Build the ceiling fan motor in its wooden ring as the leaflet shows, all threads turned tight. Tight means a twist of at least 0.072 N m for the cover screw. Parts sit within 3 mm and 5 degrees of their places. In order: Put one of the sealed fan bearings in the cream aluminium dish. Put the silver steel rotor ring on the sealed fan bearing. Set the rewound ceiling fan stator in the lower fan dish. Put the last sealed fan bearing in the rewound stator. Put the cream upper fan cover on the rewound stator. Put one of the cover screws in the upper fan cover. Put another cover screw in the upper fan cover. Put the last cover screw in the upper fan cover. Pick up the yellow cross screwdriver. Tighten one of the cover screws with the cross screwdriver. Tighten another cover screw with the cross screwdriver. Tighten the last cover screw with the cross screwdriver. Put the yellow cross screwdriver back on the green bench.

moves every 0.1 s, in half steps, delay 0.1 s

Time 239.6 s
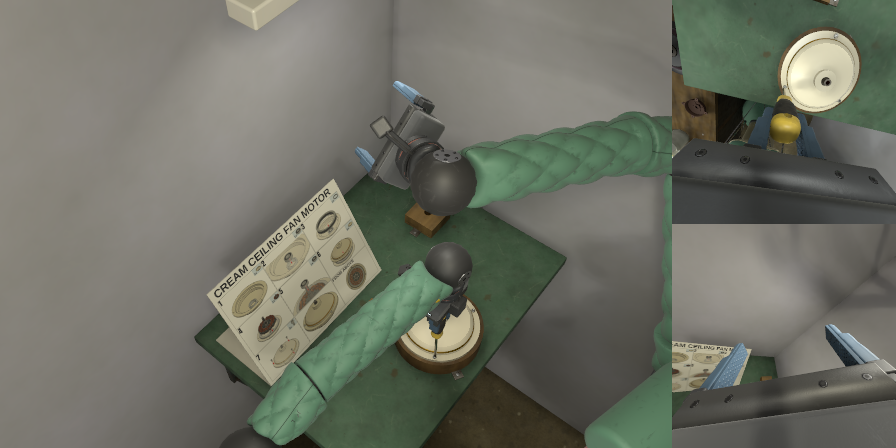C552 R507692451464531588551428547110e641711446 L540825432500600499546501589031e454781342

L504496497500390502500
L504496499500392500500e516456482
L504496499500390500500
L504496499500390502500e520454481
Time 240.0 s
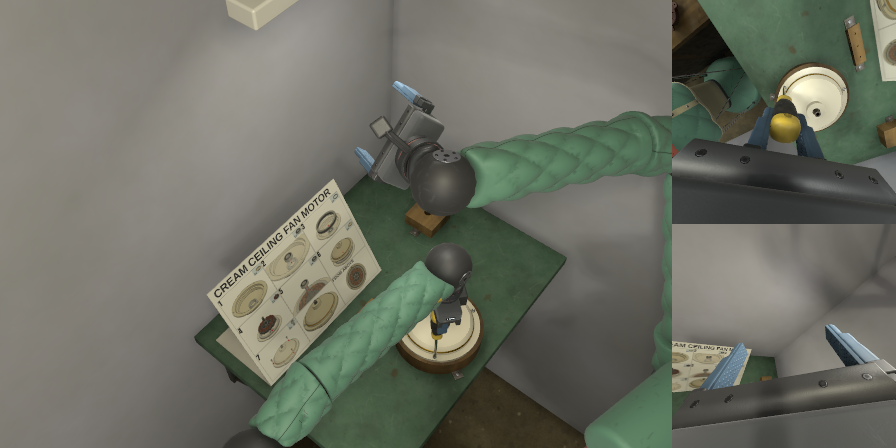C552 R507692451464531588551428546110e641711446 L540825432500600499466501594031e458770338

L506498497500392502500
L506496499502392502500e524452483
L504496499500392502500
L504496499500392500500e530450486
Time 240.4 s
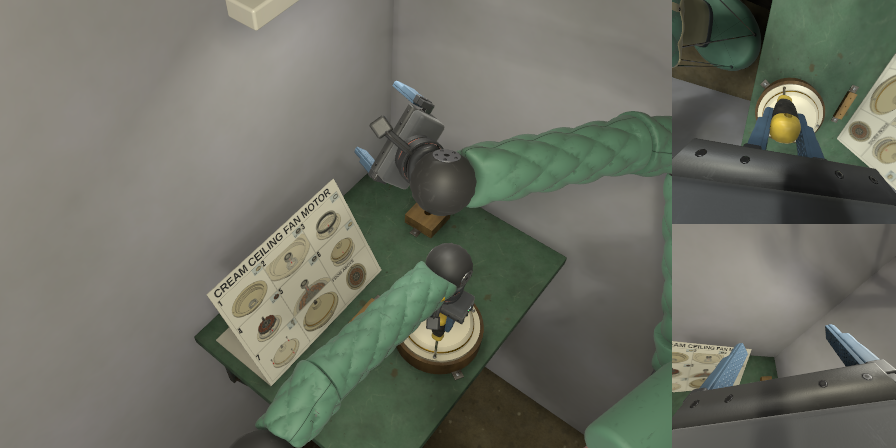C552 R507692451464531588551428547110e641711446 L540825431500600500408500539031e464759333

L504498501500390500500
L506496501500392502500e537448487
L504496501500392502500
L504496501500392502500e545446488
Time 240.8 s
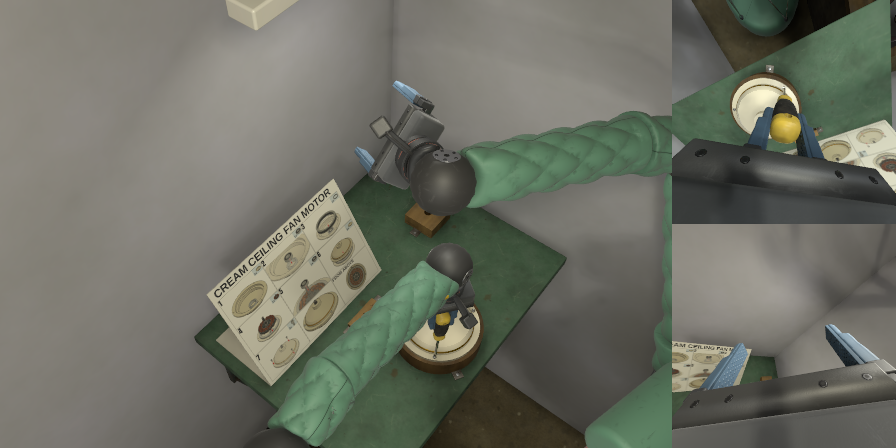C552 R507692451464531588551428547110e641711446 L540825432500600499409500458031e472746329

L504496501500392500500
L504496501500394500500e554444493
L502496502500390502500
L502496502500392502500
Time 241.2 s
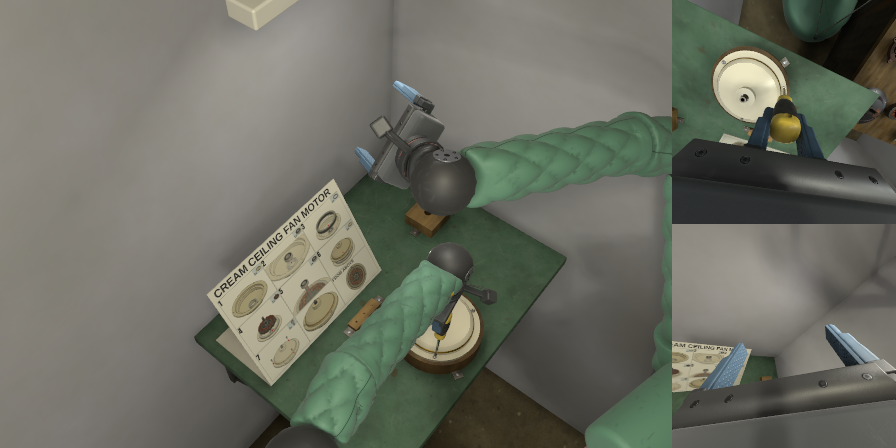C552 R507692451464531588551428546110e640711446 L541825432500600499478500403031e485733326

L502498502500398502500
L502506500500436500500
L502512500500486500500
L502510500500544500500e468528516
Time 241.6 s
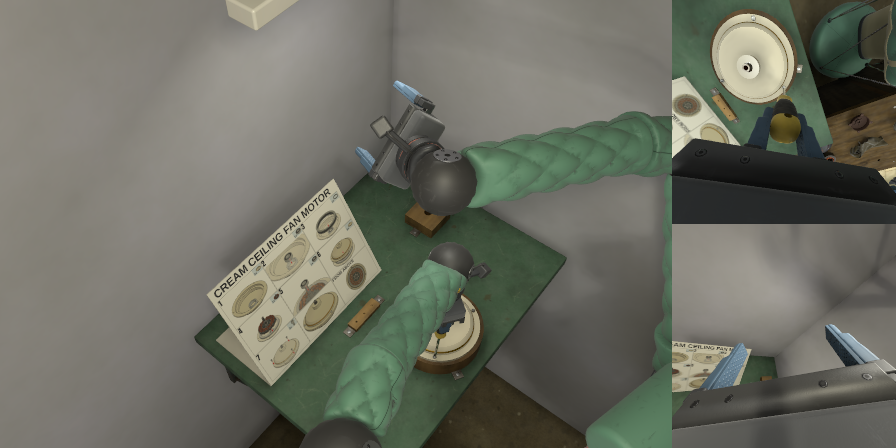C552 R508692451464531588551428547110e640711446 L541826432500600500526500403031e493726325

L502504498498588500500
L502502498500606498500
L501502496500608498500e426572520
L501502496500610498500
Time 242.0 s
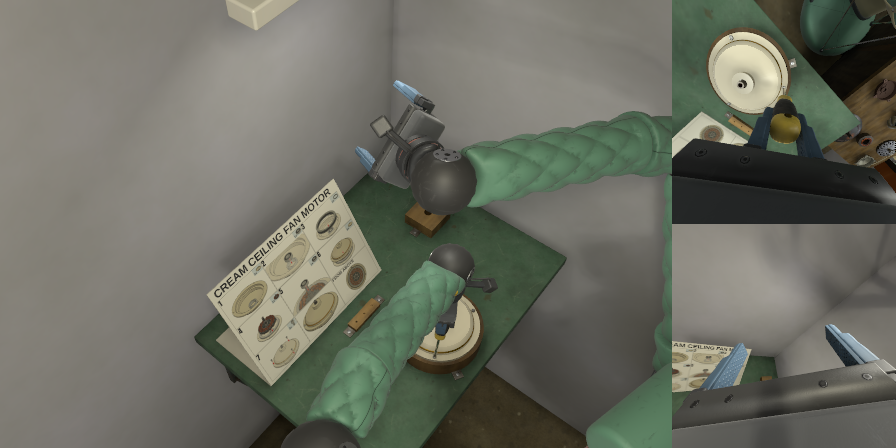C552 R507692452464531588551428547110e640711446 L540827432500600500455499411031e480737327

L503502496500610500500e438570522
L504502497500610500500
L502502498498610498500e449568523
L502502498498612498500
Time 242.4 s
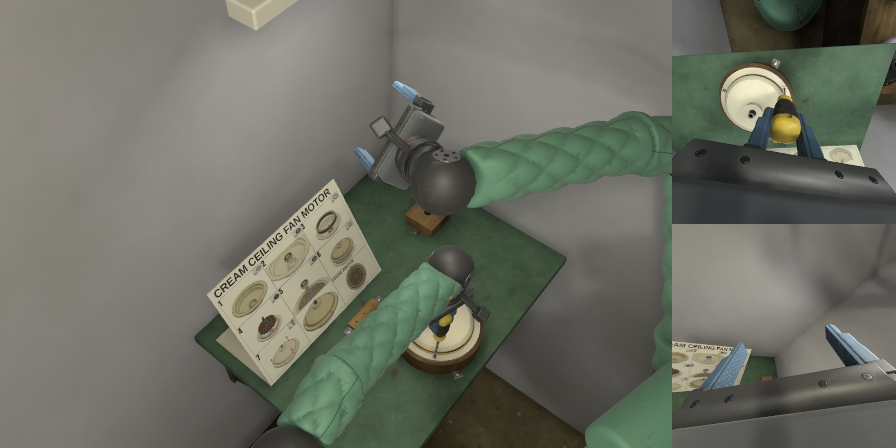C552 R507692451464531588551428546110e641711446 L540827432499600500407499463031e469750331

L502502498500610498500e455568522
L502502498500610498500
L502502498500612500500e463568523
L502502498498610500500
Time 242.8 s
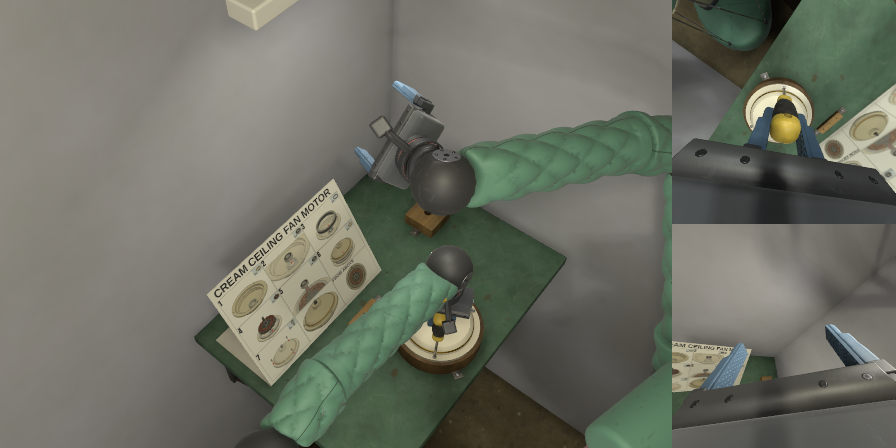C552 R507692451464531588551428547110e641711446 L540827432500600500410500544031e461763335

L500502500498608500500e469562524
L500502500498610498500
L502502500498610500500e475560524
L502502500498608500500
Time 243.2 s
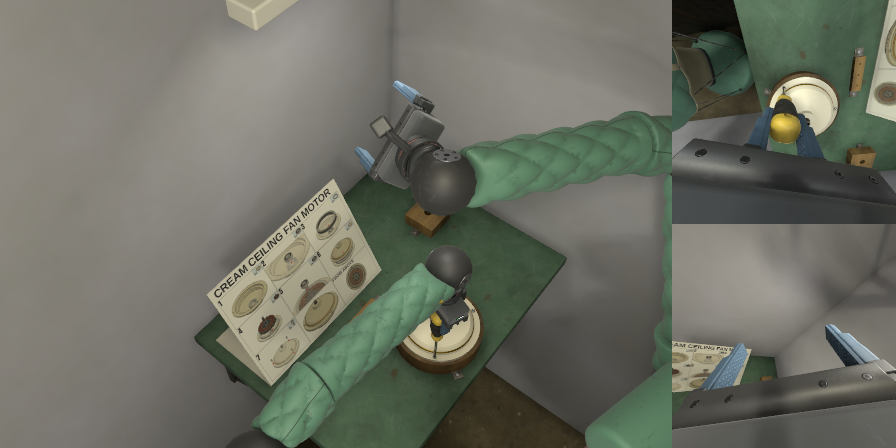C552 R507692451464531588551428547110e641711446 L540827432500600500471500596031e456774339

L502502500498608500500e479558523
L502502500498610498500
L502502500498610500500e483556524
L504502499498608500500
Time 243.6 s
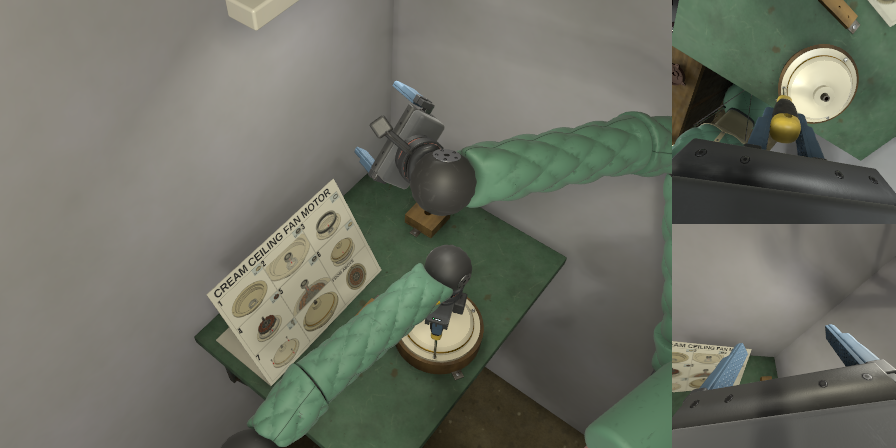C552 R507692451464531588551428547110e641711446 L540827432500600500559500581031e453785344

L504502499498608500500e487556526
L504502499498610500500e489554524
L504502499498604500500
L504502499498564500500
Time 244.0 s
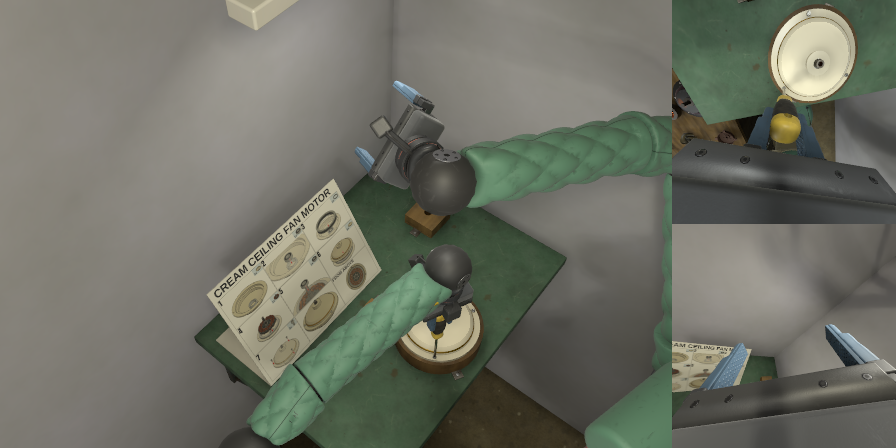C552 R507692451464531588551428547110e641711446 L540827432500600500597500523031e451795348

hold
hold
hold
L502494500498500500500
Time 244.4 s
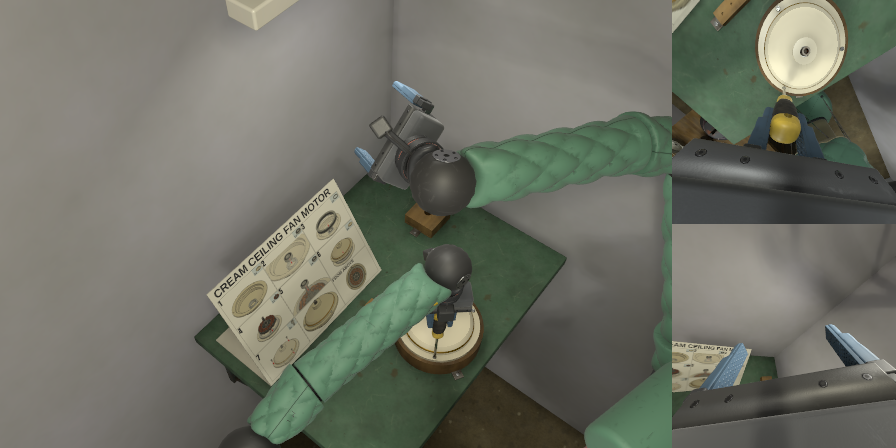C552 R507692451464531588551428546110e641711446 L540827432500600500600500504031e450797349

L502486500498492500500
L502486500498454500500e505474491
L504490497500412500500e505460479
L504494497500394502500e507458479
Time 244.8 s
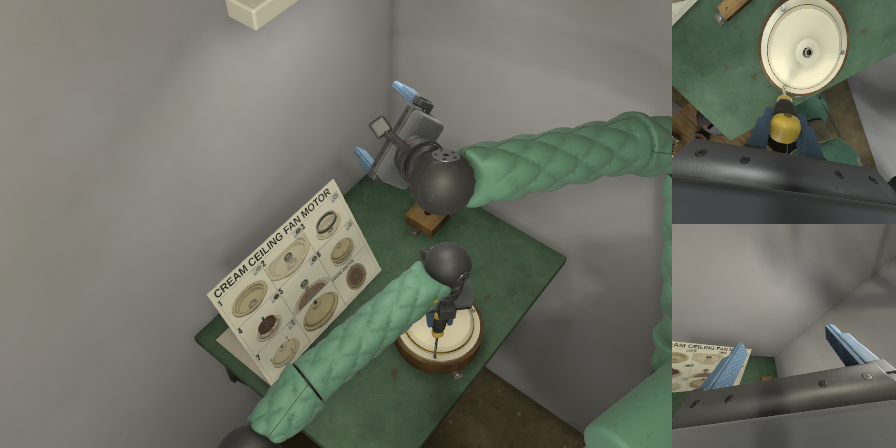C552 R507692451464531588551428547110e641711446 L540825432500600499596500528031e451791347

L504496497500392502500
L502496500502390500500e509460479
L502496500502390500500
L502496498500392500500e513458480
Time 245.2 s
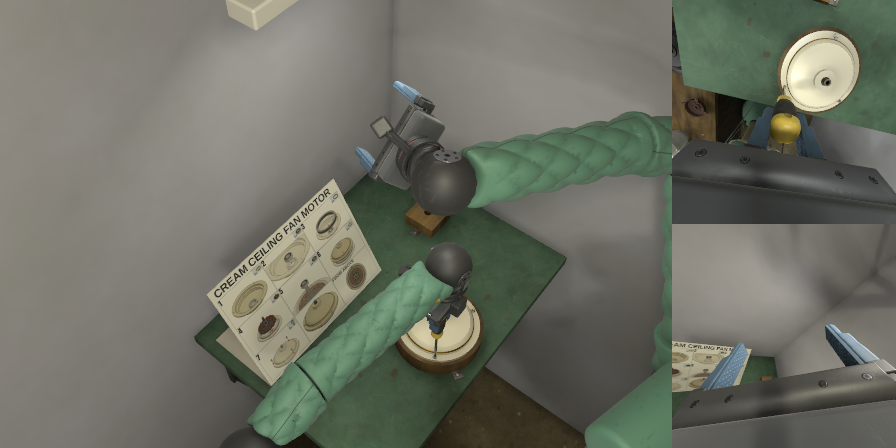C552 R507692451464531588551428547110e641711446 L540825432500600500545500589031e454781342

L504498497500394500500
L504496499500392502500e518454481
L504496499500390502500
L504496499500390502500e522452481
